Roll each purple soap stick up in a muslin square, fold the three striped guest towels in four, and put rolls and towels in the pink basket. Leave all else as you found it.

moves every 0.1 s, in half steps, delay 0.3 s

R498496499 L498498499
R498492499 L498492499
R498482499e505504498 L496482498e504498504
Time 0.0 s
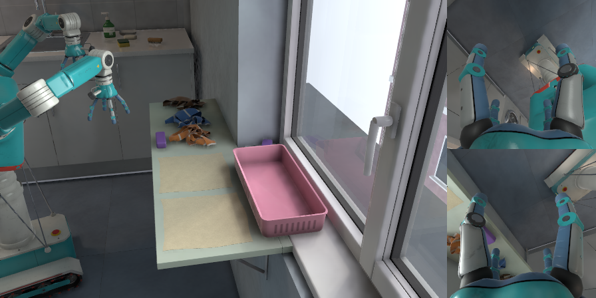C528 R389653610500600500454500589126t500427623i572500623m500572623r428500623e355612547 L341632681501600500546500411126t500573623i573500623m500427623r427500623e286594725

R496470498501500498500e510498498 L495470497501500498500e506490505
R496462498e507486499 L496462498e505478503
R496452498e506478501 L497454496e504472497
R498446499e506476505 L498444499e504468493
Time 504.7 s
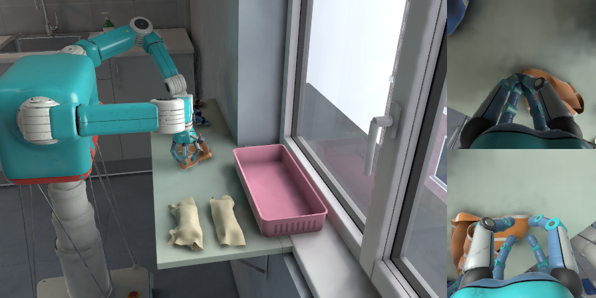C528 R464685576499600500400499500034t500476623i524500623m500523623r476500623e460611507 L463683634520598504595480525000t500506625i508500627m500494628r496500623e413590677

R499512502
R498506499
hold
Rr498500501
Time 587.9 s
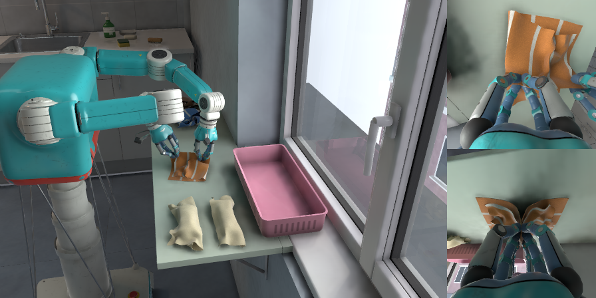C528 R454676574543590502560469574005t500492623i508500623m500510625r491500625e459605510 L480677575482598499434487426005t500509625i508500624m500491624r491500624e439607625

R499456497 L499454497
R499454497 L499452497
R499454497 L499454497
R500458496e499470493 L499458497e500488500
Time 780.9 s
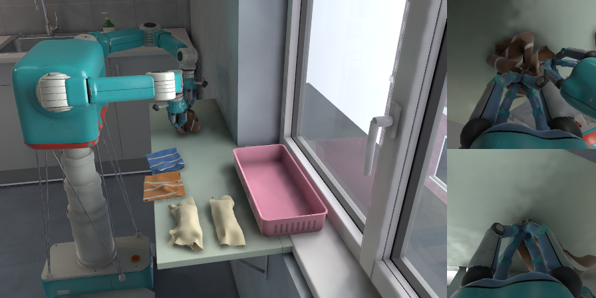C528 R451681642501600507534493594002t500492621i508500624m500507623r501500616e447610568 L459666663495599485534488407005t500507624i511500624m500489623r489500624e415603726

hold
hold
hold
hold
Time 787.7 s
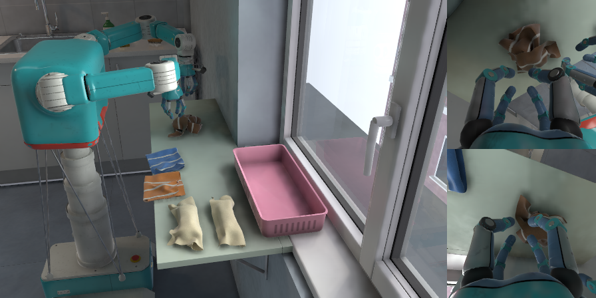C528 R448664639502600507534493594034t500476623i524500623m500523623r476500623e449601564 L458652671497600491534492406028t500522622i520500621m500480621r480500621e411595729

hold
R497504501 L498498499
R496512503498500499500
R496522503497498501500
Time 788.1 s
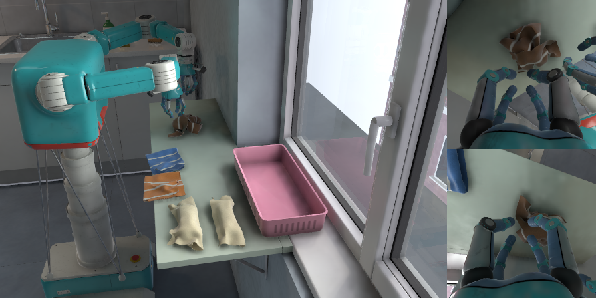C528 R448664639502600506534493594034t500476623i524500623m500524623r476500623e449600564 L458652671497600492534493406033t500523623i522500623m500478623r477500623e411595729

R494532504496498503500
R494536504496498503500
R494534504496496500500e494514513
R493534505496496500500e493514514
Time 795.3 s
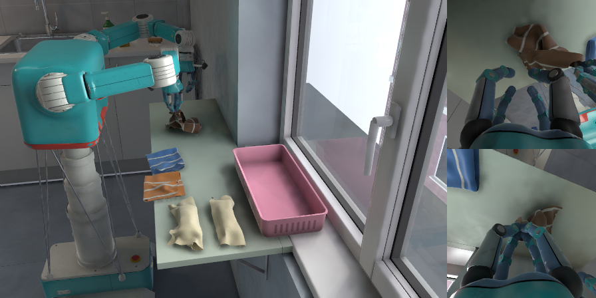C528 R448656638500600500530500595003t500491624i507500625m500507621r492500624e448596566 L457650676496599484560490421034t500524623i523500623m500477623r477500623e406594733

R504450496 L493490514493468505500
R504448496e496468496 L494492513493468505500
R502448496 L494490513493468505500
R502446496502496496500 L494490513492468507500
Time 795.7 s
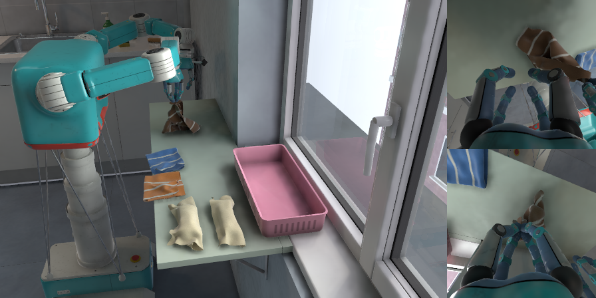C528 R449645637500600500530500595003t500491624i507500625m500507621r492500624e448590565 L456648679497597477579488439034t500524623i523500623m500477623r477500623e402594737

R503446495505494494500 L494490513493468510500
R503444495507492495500 L494490513493468510500
R502444492507492495500 L493492510491470509500
R501444494505492494500 L493492510489470508500
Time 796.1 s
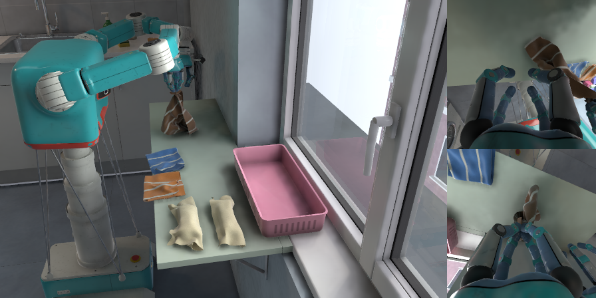C528 R450634637502600502527497596003t500491624i507500625m500507621r492500624e447584563 L455647681498596471592491461034t500524623i523500623m500477623r477500623e398593740

R501444494505492494500 L494490508491470509500
R501444494507494495500 L494490508491470509500e483488507
R503444495508494493500r538500464 L496492509491468509500e483490507
R501444494508492493500 L494492508491468509500
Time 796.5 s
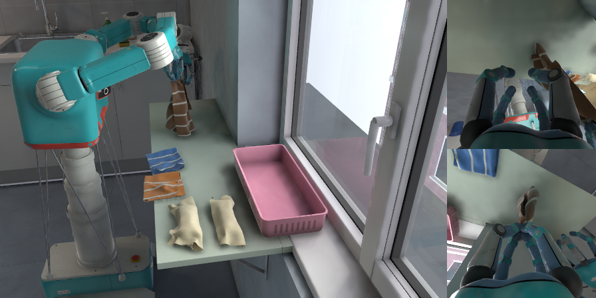C528 R451624635506600507522492597003t500491624i507500625m500507622r492500624e446579560 L454646683499593464598494482034t500524623i523500623m500477623r477500623e394593742

R501444494507492495500 L493492510491470509500
R501444494505492494500e491472487 L493492510491470509500
R501444494505492494500e488470487 L494492508491470509500
R501444494507494495500 L494492508491468509500
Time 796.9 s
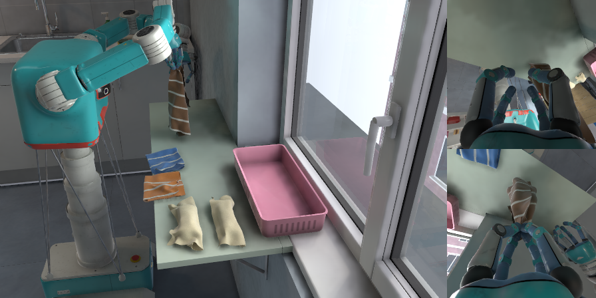C528 R452610634510599514516485598003t500491624i507500625m500507622r492500624e445573556 L453644685502590457600502509034t500524623i523500623m500477623r477500623e389591744

R503446495507494495500 L492492507491470509500
R502456496504494496500 L495492506494476508500
R499470497504496497500 L496494504496484504500
R499484497
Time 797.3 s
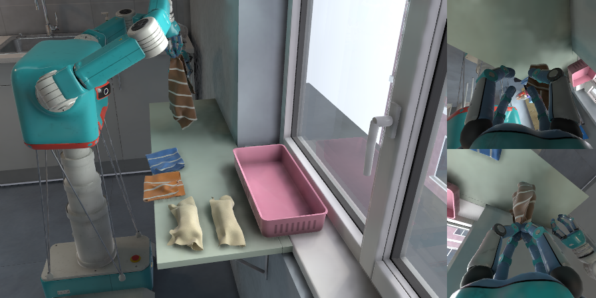C528 R453598633514597519510479597003t500491624i507500625m500507622r492500624e443567553 L452643687507587452594510532034t500524623i523500623m500477623r477500623e384591746

L498496499499498502500
hold
hold
hold
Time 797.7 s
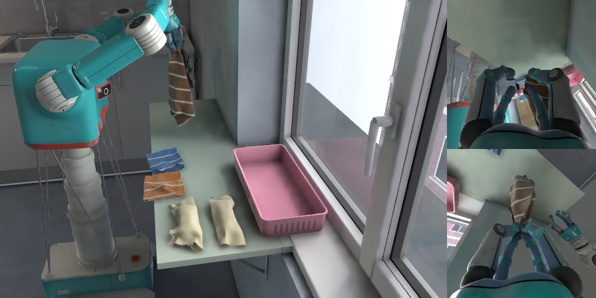C528 R453594632515597521508478597003t500491624i507500625m500507622r492500624e442566553 L451642688508587451591513539034t500524623i523500623m500477623r477500623e383591747

hold
hold
hold
hold
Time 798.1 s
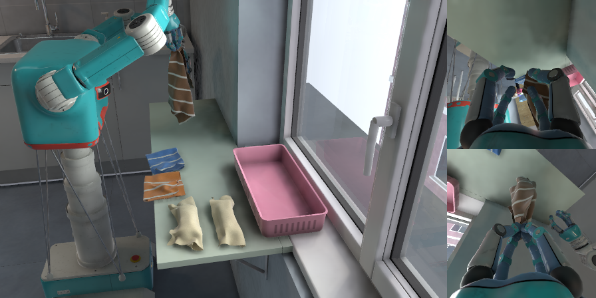C528 R453594632515597521508478597003t500491624i507500625m500507622r492500624e442566553 L451642688508587451591513539034t500524623i523500623m500477623r477500623e383591747

hold
hold
hold
hold
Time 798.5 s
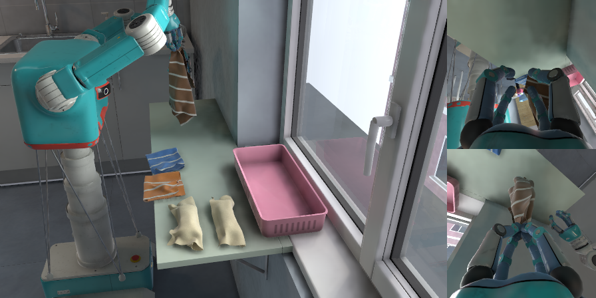C528 R453595632515597521508478597003t500491624i507500625m500507622r492500624e442566553 L451642688508587451591513539034t500524623i523500623m500477623r477500623e383591747

hold
hold
hold
hold
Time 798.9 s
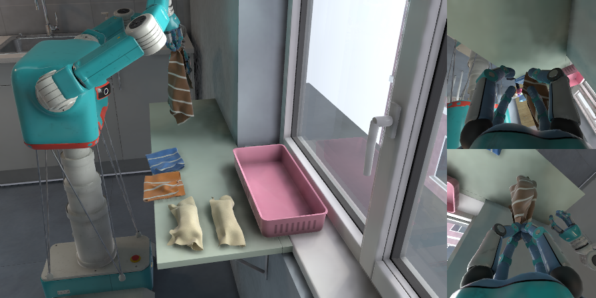C528 R453595632515597521508478597003t500491624i507500625m500507622r492500624e442566553 L451642688508587451591513539034t500524623i523500623m500477623r477500623e383591747

hold
hold
hold
hold
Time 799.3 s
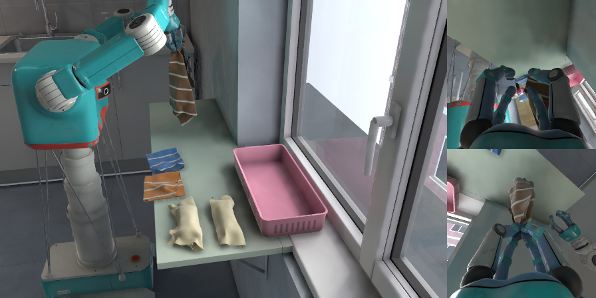C528 R453595632515597521508478597003t500491624i507500625m500507622r492500624e442566553 L451642688508587451591513539034t500524623i523500623m500477623r477500623e383591747

hold
hold
hold
hold
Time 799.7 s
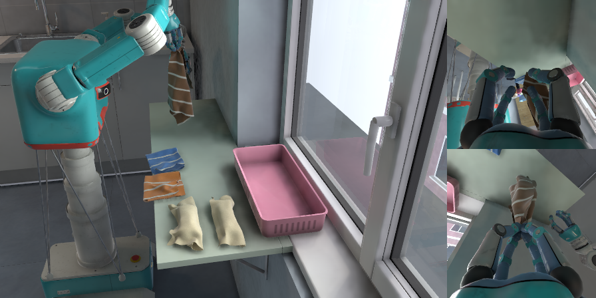C528 R453595632515597521508478597003t500491624i507500625m500507622r492500624e442566553 L451642688508587451591513539034t500524623i523500623m500477623r477500623e383591747

hold
hold
hold
hold
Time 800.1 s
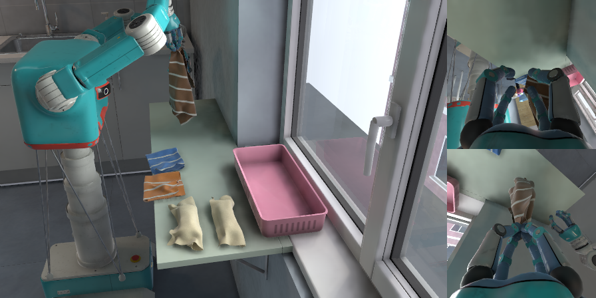C528 R453595632515597521508478597003t500491624i507500625m500507622r492500624e442566553 L451642688508587451591513539034t500524623i523500623m500477623r477500623e383591747

hold
hold
hold
hold
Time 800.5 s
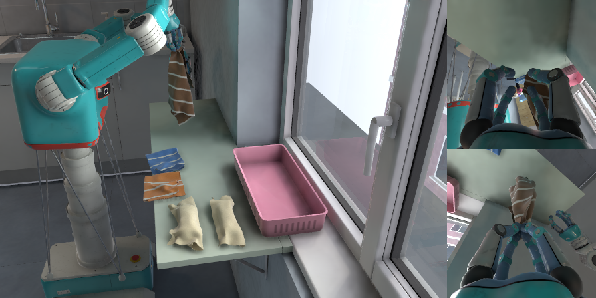C528 R453595632515597521508478597003t500491624i507500625m500507622r492500624e442566553 L451642688508587451591513539034t500524623i523500623m500477623r477500623e383591747

hold
hold
hold
hold
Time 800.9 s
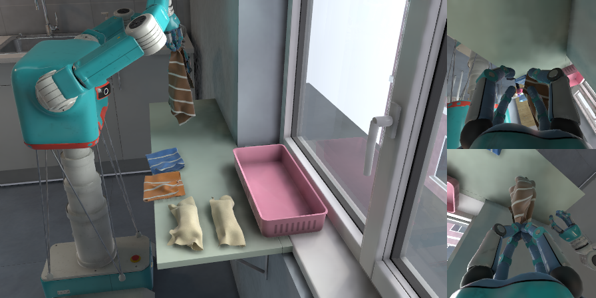C528 R453595632515597521508478597003t500491624i507500625m500507622r492500624e442566553 L451642688508587451591513539034t500524623i523500623m500477623r477500623e383591747

hold
hold
hold
hold
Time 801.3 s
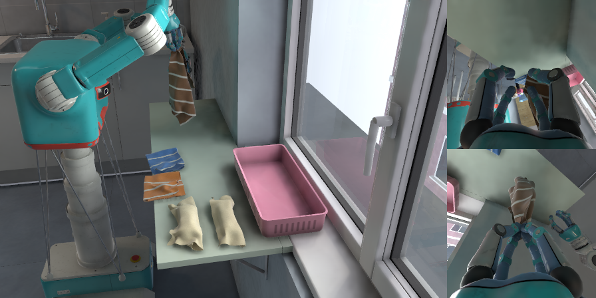C528 R453595632515597521508478597003t500491624i507500625m500507622r492500624e442566553 L451642688508587451591513539034t500524623i523500623m500477623r477500623e383591747

R497496501 L497498501
R496498503502504501500 L497498505
R495498506504512502500 L497498510501500498500
R495500511504518504500 L496496512503500499500
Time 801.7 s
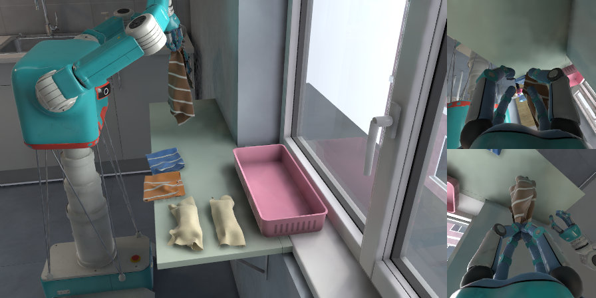C528 R453594633515597521508478597003t500491624i507500625m500507622r492500624e442566553 L451642688508587451591513539034t500524623i523500623m500477623r477500623e383591747

R493500514504522506500 L495496515
R493500514504524506500 L496498518502500501500
R493500514506524505500 L496498518502500501500
R493500514506524505500 L496496518504500500500
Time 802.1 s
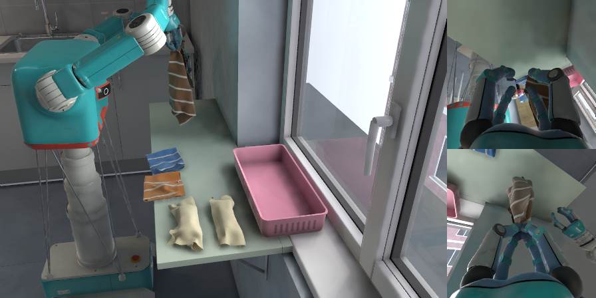C528 R452595635514597522521476595003t500491624i507500625m500507621r492500624e442566555 L451642690509587452591513539034t500524623i523500623m500477623r477500623e381590747

R493500514505524507500 L496496516
R493500514505524507500 L496498516
R493500514505524507500 L496498518502500501500
R494498513505526507500 L496496518504500500500
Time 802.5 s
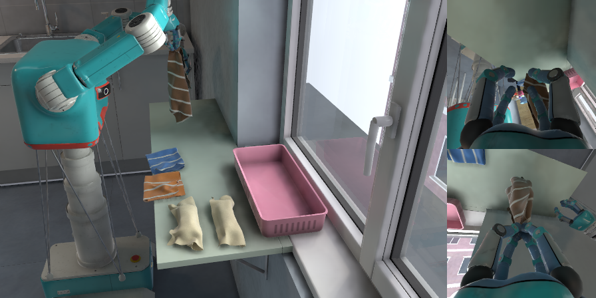C528 R451595638513596523540474588002t500491624i507500625m500507621r492500624e441565557 L450642695508588454591512539034t500524623i523500623m500477623r477500623e380590748

R493498514506526505500e494492508 L495496515
R493500514506524505500m500470472e494492508 L495496515502500501500
R493502514505524507500 L495498515502500501500
R493502514505524507500 L496498516
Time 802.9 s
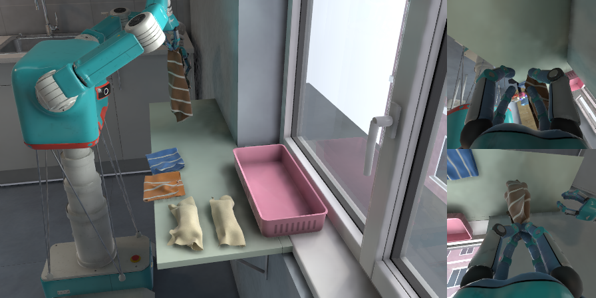C528 R450596641513596524557473577002t500491624i507500625m500506621r492500624e440565559 L450642698508589455591511539034t500524623i523500623m500477623r477500623e378590748

R494502513505524507500 L496496516504500500500
R494502513505526507500 L495494515
R493502514506526505500 L494494513502500501500
R492502516504524506500 L496496513502500501500
